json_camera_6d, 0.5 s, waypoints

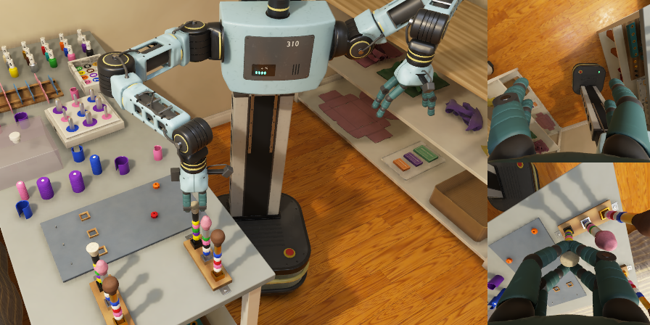R -121 105 1213, -4 73 68, 10 68 -73, 0, tips 19 -5 131, 19 6 131, -19 8 130, -19 -4 130. L 401 -138 1227, -4 73 68, -99 4 -10, 112, tips 19 66 131, 19 -66 131, -19 -66 131, -19 66 131. Base. Camera 1076, 4 -73 -68
{"right": {"position": [-0.121, 0.105, 1.213], "rotation": [0.994, -0.033, 0.100, 0.095, 0.678, -0.729], "gripper": 0.000, "thumb": [0.019, -0.005, 0.131], "index": [0.019, 0.006, 0.131], "middle": [-0.019, 0.008, 0.130], "ring": [-0.019, -0.004, 0.130]}, "left": {"position": [0.401, -0.138, 1.227], "rotation": [0.099, 0.678, -0.729, -0.994, 0.040, -0.098], "gripper": 0.112, "thumb": [0.019, 0.066, 0.131], "index": [0.019, -0.066, 0.131], "middle": [-0.019, -0.066, 0.131], "ring": [-0.019, 0.066, 0.131]}, "base": [0.000, 0.000, 0.000]}

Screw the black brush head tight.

{"right": {"position": [-0.122, 0.105, 1.212], "rotation": [0.504, 0.601, -0.620, -0.863, 0.318, -0.393], "gripper": 0.000, "thumb": [0.019, 0.004, 0.127], "index": [0.019, -0.008, 0.124], "middle": [-0.019, -0.005, 0.125], "ring": [-0.019, 0.008, 0.124]}, "left": {"position": [0.401, -0.138, 1.226], "rotation": [0.100, 0.678, -0.729, -0.994, 0.041, -0.098], "gripper": 0.112, "thumb": [0.019, 0.066, 0.131], "index": [0.019, -0.066, 0.131], "middle": [-0.019, -0.066, 0.131], "ring": [-0.019, 0.066, 0.131]}, "base": [0.000, 0.000, 0.000]}
